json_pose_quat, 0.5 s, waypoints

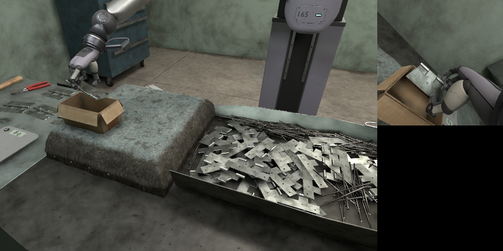R 559 -554 211, 16 -2 -99, 98 -12 17, 27, tips 14 12 92, 14 66 92, 5 38 53, -8 36 47. Camera 1054 -22 518, -77 -33 -55, -39 92 0
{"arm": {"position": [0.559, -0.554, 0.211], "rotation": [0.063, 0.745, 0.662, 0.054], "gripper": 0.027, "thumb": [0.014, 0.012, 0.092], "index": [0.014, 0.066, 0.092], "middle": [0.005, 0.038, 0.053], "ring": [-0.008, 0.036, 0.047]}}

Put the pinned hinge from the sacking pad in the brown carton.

{"arm": {"position": [0.555, -0.557, 0.171], "rotation": [0.033, 0.747, 0.664, 0.029], "gripper": 0.025, "index": [0.014, 0.067, 0.092]}}
